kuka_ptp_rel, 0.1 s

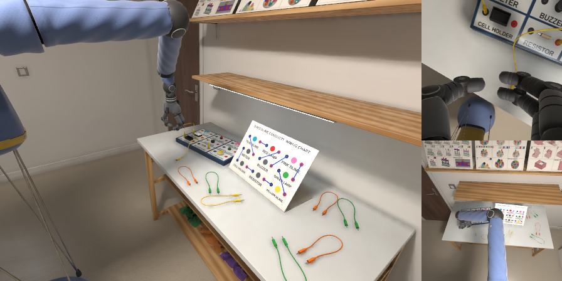R joints 98 19 -127 82 -51 8 -123, 893 -89 168, 10 6 -99, 14 -99 -5, 21, tips 0 -23 159, 15 21 160, -15 21 160. Torso joints 891. Base. Camera -34 -1015 691, 74 52 -42, 58 -82 1

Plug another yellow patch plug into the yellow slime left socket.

PTP_REL {A1 -0.37, A2 1.66, A3 -0.05, A4 1.43, A5 -0.79, A6 -0.49, A7 2.35}
GRIP(21.4)
